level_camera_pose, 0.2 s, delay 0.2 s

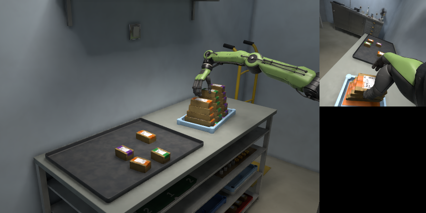R 268 476 1560, 15 97 -18, -75 0 -66, 73, tips 15 2 124, 21 91 125, 4 91 125, -12 91 121. Base. Camera 1438, 1 34 94, 100 -2 0
R567619640515597482425500434073t500500500i500500500m500500500r500500500 B500500500

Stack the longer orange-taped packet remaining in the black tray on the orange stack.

R567619640515597482425500434074t500499500m500501500 B544501524
